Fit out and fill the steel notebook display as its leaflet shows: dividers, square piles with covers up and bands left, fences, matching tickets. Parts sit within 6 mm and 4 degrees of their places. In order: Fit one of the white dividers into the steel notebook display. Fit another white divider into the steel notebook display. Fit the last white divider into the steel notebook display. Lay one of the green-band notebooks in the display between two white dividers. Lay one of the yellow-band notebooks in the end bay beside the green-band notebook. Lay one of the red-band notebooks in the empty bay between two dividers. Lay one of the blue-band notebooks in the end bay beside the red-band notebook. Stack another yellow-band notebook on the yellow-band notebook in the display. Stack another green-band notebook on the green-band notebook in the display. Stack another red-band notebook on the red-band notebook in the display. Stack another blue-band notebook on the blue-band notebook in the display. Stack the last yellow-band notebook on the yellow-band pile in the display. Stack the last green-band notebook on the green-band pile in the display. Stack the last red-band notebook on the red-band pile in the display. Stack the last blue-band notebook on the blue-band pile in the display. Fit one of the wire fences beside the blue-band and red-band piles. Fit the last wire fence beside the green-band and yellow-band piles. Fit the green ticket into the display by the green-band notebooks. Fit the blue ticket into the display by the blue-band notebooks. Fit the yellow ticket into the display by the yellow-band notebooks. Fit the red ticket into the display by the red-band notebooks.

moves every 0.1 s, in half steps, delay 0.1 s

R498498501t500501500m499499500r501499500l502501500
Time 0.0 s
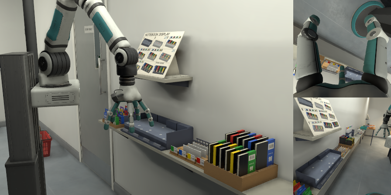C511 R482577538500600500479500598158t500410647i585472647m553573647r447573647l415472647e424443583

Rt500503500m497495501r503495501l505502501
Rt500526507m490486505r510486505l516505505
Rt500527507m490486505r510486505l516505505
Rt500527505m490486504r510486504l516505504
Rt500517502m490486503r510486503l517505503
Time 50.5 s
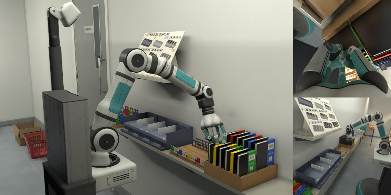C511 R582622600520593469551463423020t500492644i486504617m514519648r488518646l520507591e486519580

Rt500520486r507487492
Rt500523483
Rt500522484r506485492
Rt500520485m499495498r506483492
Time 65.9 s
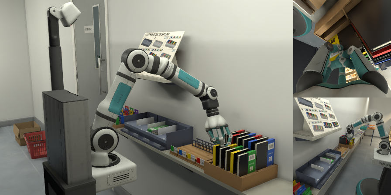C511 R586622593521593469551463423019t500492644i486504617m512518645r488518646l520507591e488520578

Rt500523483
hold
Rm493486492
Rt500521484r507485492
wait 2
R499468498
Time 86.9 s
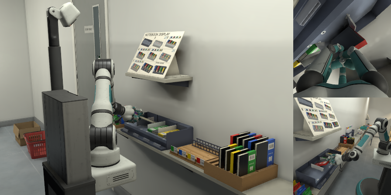C511 R486625738569544557539411521018t500495644i485505616m511519644r488520645l520508591e449533622

R487550489501500498500t500523480m495490496r504489496
R492546492501500498500
R494542493501500498500i497502495
R496536495i495503492
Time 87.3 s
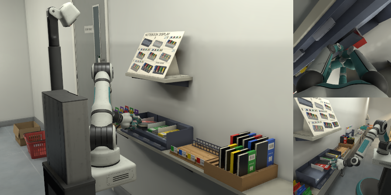C511 R483636736571541558536409520019t500494645i485504616m510520644r490522645l520507591e446538627

R497530497500500500500i493505490r501487496
R499516496m497488496
Ri496502495m498488496
Ri498501496r500487496
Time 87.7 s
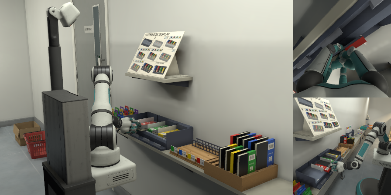C511 R483641735572539558535408518019t500493646i485506616m509521644r491522645l520508590e445541630

hold
Rt500507494i498500497m504505500r496505499
Rt500488502m505505499r494504499
Rt500487503m507504499r493503499
Ri496501495m507506500r492505500
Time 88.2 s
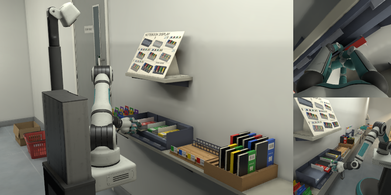C511 R483641735572539558535408519024t500492645i485505615m511523644r489524644l520508590e445541630

Rt500487502i497501496m504503502r496502502
Rt500487502m501501502r499501502
Rt500487501
Rt500487500
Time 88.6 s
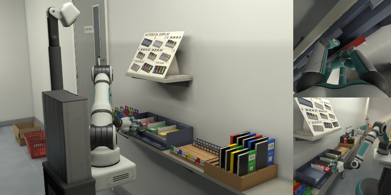C511 R483641735571540558536409519044t500475649i485504616m517527645r483527646l520507590e445541630

Rt500489498r501499500
Rt500491498
Rt500494499
Rt500498503
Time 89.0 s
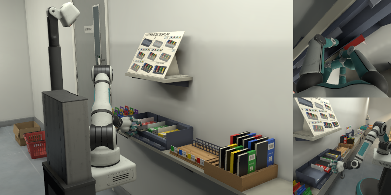C511 R483640735571540558536409519045t500471644i485504616m517526645r484526646l520507590e446541630

Rt500507503
R499502496t500511501
R486502487t500513499
R471496479t500503501m500499501
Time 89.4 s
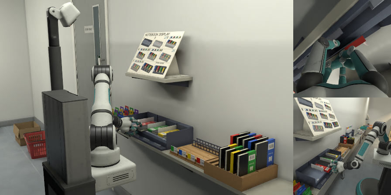C511 R482641735571540558536409519039t500479646i485504616m517526645r484526646l520507590e445541630

R476478480t500496501m501499501r499499501
R490462488t500493501
R506460498
R514468506r499499500
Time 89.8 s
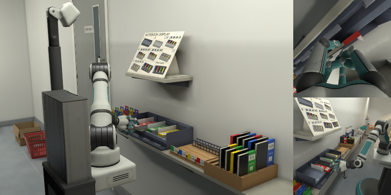C511 R478636732571540558536409519040t500477647i485504616m517525646r483526647l520507590e444538626

R525482514t500499500
R535492519
R538498523t500501498
R535498521
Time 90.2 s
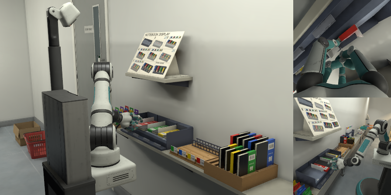C511 R484633736571540558536409519041t500476647i485504616m518525646r482525647l520507590e446537626

R530498517t500502497
R522496511t500502498
R512496505t500503499
Rt500503501
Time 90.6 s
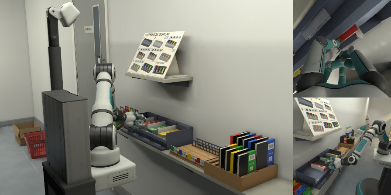C511 R489633739571541558536409520041t500476644i485504616m518525646r482525646l520507590e449539628

Rt500504502
Rt500504503
R508496498t500504503
R490486486t500503502
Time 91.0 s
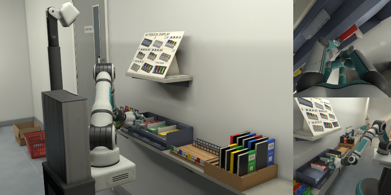C511 R488633739570541558537409520040t500477647i485504616m518525646r482525646l520507590e449538628

R465472472t500501499
R441450459t500498498
R428432452t500496498
R435428454
